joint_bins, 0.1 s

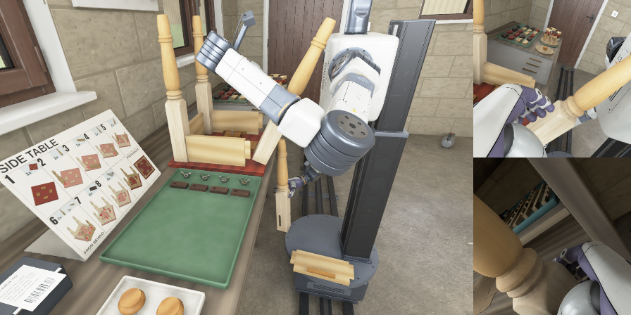R joints -18 3 -4 45 138 -55 -75, 254 -80 479, 22 94 -25, 97 -25 -8, 54, tips 15 12 125, 21 81 126, 4 81 126, -13 82 121, -27 81 109. L joints 35 74 -11 112 149 -96 3, 302 269 1124, -71 -37 -59, -45 89 -2, 78, tips 15 0 124, 21 -93 125, 4 -94 125, -13 -94 121, -28 -94 107. Torso joints 645. Base. Camera 218 1009 1284, 22 -85 -47, -97 -23 -3

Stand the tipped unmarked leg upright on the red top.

128 128 128 128 128 128 128 103 128 128 128 128 128 128 128 128 128 128 128 128 128 128 128 136 112 118 123 126 122 131 208 128 128 128 128 128 128 128 128 128 128 128 128 128 128 128 128 128 128 128
